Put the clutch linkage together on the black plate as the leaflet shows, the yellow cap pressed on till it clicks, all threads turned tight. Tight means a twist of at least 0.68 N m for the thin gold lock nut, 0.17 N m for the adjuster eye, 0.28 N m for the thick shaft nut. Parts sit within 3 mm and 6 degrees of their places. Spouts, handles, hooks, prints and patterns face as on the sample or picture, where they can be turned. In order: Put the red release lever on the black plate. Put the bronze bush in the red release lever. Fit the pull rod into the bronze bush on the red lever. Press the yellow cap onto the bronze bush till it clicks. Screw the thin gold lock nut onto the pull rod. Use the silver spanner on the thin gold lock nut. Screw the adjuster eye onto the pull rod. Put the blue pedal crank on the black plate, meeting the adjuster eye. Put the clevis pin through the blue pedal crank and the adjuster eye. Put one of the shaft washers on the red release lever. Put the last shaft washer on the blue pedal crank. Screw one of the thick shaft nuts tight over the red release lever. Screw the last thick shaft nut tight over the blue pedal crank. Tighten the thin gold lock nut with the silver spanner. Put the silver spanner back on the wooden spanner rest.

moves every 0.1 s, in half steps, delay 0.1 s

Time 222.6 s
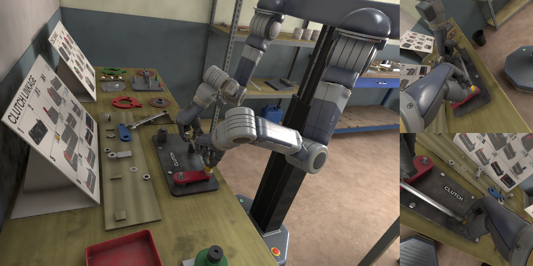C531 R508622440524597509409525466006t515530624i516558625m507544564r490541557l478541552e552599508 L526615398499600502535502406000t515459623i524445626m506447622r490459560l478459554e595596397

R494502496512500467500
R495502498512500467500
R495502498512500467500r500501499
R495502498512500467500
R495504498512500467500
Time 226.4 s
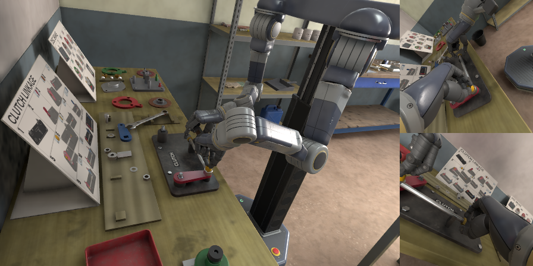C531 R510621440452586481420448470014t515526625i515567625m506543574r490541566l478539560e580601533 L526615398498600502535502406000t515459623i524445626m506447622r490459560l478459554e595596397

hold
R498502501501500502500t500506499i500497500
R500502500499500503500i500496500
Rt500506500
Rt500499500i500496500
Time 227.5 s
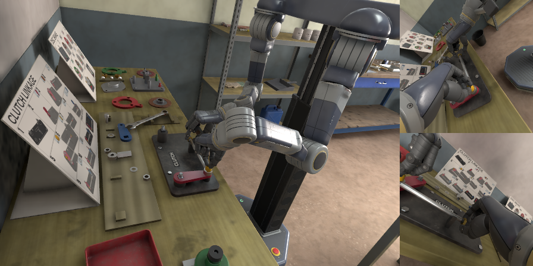C531 R510622441453586482419449470008t515529624i516560625m506543574r490541565l478539560e579602532 L526615398498600502535502406000t515459623i524445626m506447622r490459560l478459554e595596397

R492498497512500467500t502521494i503482493l501500497
R494498496513500464500i503484494m500500497r500500497l501500497
R495498498513500464500t502520493m500500497r500500497
R495498498513498464500t502521493i502484494m500500497l501500498
R494498496513498462500m500500497r500500497l500500498
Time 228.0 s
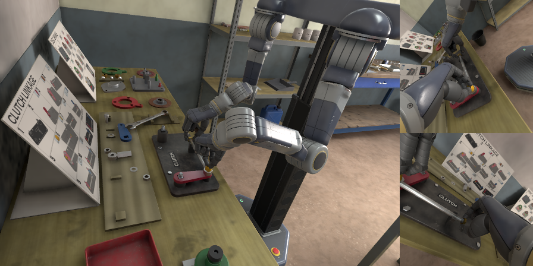C531 R509622440479597492409478466006t515530625i517558625m506544570r491540561l479539556e570603524 L526615398499600502535502406000t515459623i524445626m506447622r490459560l478459554e595596397

R494500496513500462500
R494500496513500464500m500500497r499501497l500500498
R494500496513500464500
R492500497513500462500
R494500496513500462500m500500497r500501498l500501499e442478463
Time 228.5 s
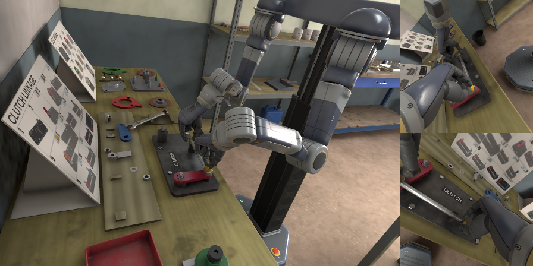C531 R509622440516599505408517465006t515530625i516558624m506544566r490541558l479539553e553599510 L526615398499600502535502406000t515459623i524445626m506447622r490459560l478459554e595596397

R495502498515500463500
R495502498513500464500
R495502498513500462500m500501499r500502499l500501499
R495502498513500462500
R495502498513500464500
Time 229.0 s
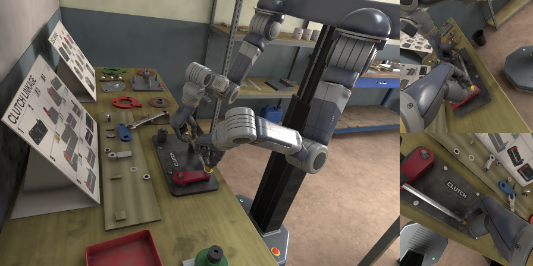C531 R508622440549586518420552470007t515530625i516558625m507544563r490543556l478541552e541592500 L526615398499600502535502406000t515459623i524445626m506447622r490459560l478459554e595596398

R495504498512500467500
R497502499507500480500
hold
hold
hold
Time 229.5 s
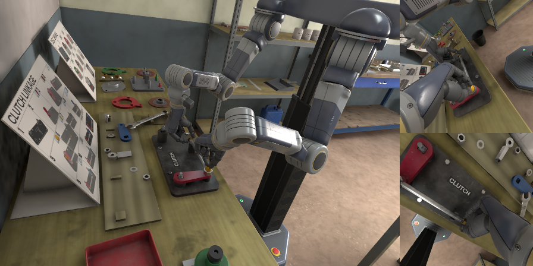C531 R508622440564574523431568474007t515530625i516558625m507545563r490543556l478541551e536589496 L526615398499600502535502406000t515459623i524445626m506447622r490459560l478459554e595596398

Rt501516495i502488496l500501500
Rt500505499i500496499l500501500
Rt500499500i500501500l500499500
Rt500498500i500502500l500499500
Rt500497500i500503500
Rt500497500i500503500
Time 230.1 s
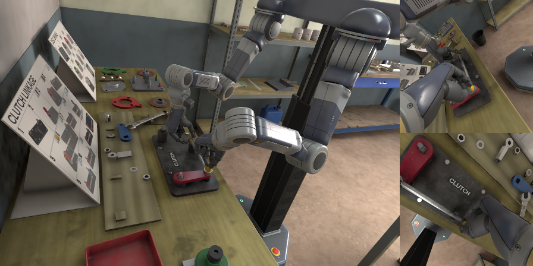C531 R508622440563574523431568474011t515527625i516561625m507545563r490543556l478541551e536588496 L526615398499600502535502406000t515459623i524445626m506447622r490459560l478459554e595596398

hold
hold
Rt500500499i499502500m500499505r500498504l501500503
Rt500501499i499502500m500499504l501499503
Rt500501500i499502500m500499508r500498507l501499506
R502500499496500510500t500501500
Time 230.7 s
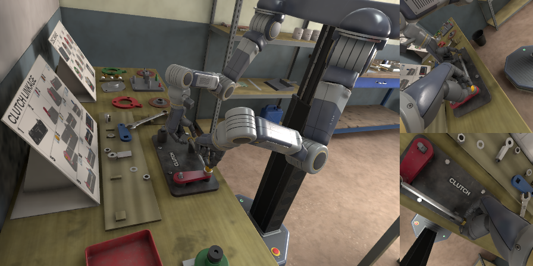C531 R508622440564574523431568474014t515526624i515566625m507543567r490541560l478540555e536588496 L526615398499600502535502406000t515459623i524445626m506447622r490459560l478459554e595596398

R503498501491500525500i500501500m500500504l500499504
R505496502487500538500m500500502r500500502l501499502
R508494503483500548500m500500502r500500502l500500502
R510496504480500551500
R510498504482500551500m499500502r500500502l500500501
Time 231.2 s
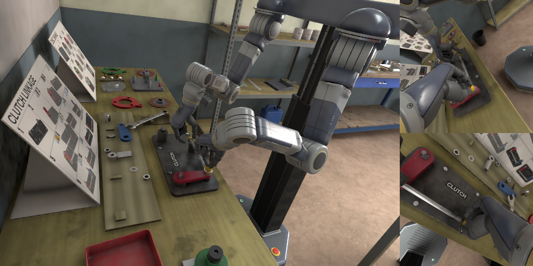C531 R508622440532594511412534467013t515527624i515567625m507543572r490541565l478539559e548597506 L526615398499600502535502406000t515459623i524445626m506447622r490459560l478459554e595596398

R510498503483500553500r500499501
R510498503481500553500m500501502
R510500504480500551500
R509502505480500551500
R508504503481502553500
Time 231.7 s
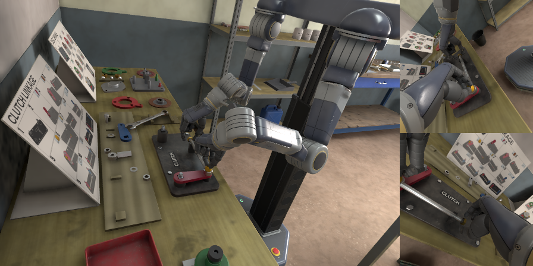C531 R509621440484598493408482465014t515527624i515567625m507544574r490540566l478539560e568602522 L526615398499600502535502406000t515459623i524445626m506447622r490459560l478459554e595596397

R510504503482502551500
R509504501485500543500
R505504502490500532500
R503504501494500518500
hold
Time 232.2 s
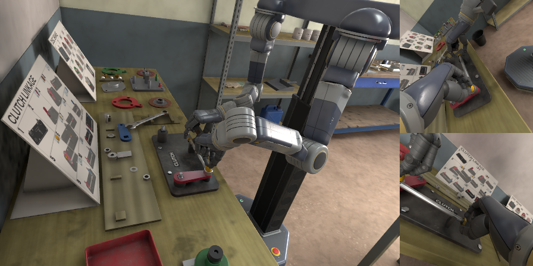C531 R510621441452586482419449470014t515527624i515567625m507544574r490540566l478539560e580601532 L526615398499600502535502406000t515459623i524445626m506447622r490459560l478459554e595596397

hold
R499502503496500512500t500504500i500497500
R501504502492500523500i500496500
R503504501493500516500t500504500i500496500
R500500500t500499500i500496500
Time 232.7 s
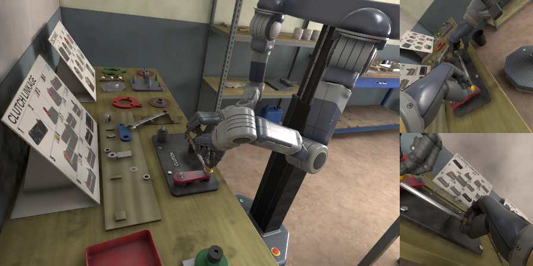C531 R510622441444580478425439472010t515529624i515564625m507544574r490540566l478539560e582601534 L526615398498600502535502406000t515459623i524445626m506447622r490459560l478459554e595596397

Ri500496500
Ri500496500
Ri500495500
R500500500501500497500t500501500i500499500
R497500499507500484500t501509498i501493497m500500499r500500499l500500499
R493498499510500472500t502516496i503486495m500500497r500500497l501500497
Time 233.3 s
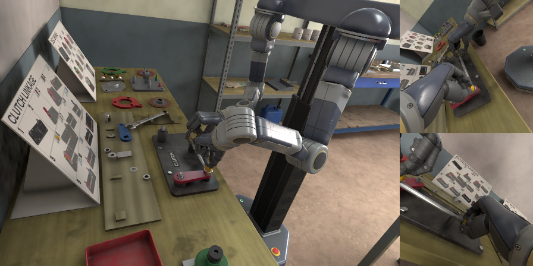C531 R510622441447582479423443472008t515529624i516559625m507544574r490540566l478539559e582601534 L526615398498600502535502406000t515459623i524445626m506447622r490459560l478459554e595596397

R493498499512500467500t502520493i503481492
R495498498514500466500t502520494i503483493m500500497r500500497l501501497
R494498496513500464500i503483493m500500497r500500497l501501497
R494498496513500464500m500500497
R495498498513498464500t502521493i503484494m500500497r500500497l500500498
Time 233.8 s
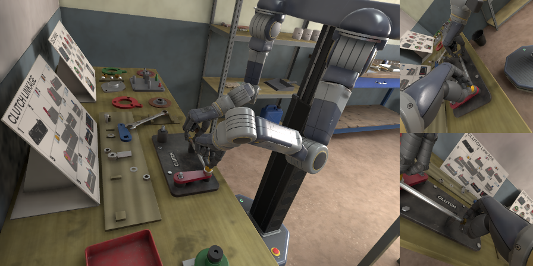C531 R509622440475596491409474467007t515529625i516557624m507544570r490540561l479540555e571602525 L526615398499600502535502406000t515459623i524445626m506447622r490459560l478459554e595596397

R495498498512498465500t502522493m500500497r500500497l500500498
R494500496512500465500
R494500496513500464500m500500497r500501498l500501498
R494500496513500464500
R494500496513500464500m500500497r499501499
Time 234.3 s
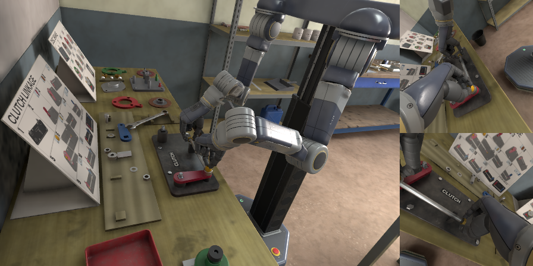C531 R508622440508600503407508465007t515529625i517557624m507544566r491541558l479540552e557601514 L526615398499600502535502406000t515459623i524445626m506447622r490459560l478459554e595596397

R495500498513500464500
R495500498513500464500m500501498r499501499l500501499
R496502495513500464500
R496502495512498465500
R495502498512500465500i502484494r500502499
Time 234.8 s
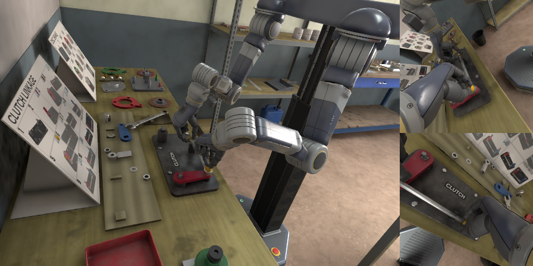C531 R508622440540591515415542468008t515529625i517557625m507545563r490542557l478542551e544595504 L526615398499600502535502406000t515459623i524445626m506447622r490459560l478459554e595596397

R495502498513500464500
R495504498513500464500
R495504498510500468500
R497502499507500480500
hold
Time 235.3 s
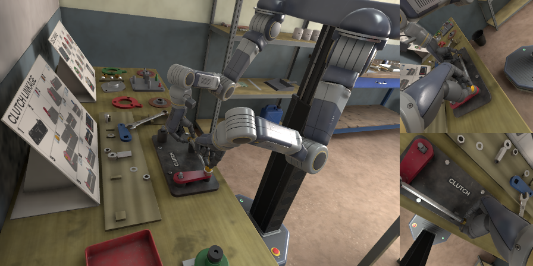C531 R508622440563574523431568474007t515529625i516558625m507545563r490543556l478542551e536588496 L526615398499600502535502406000t515459623i524445626m506447622r490459560l478459554e595596398

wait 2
Rt501511497i502492497
Rt500499500i500499500
Rt500498500i500501500
Rt500498500i499503500
Rt500497500i499504500
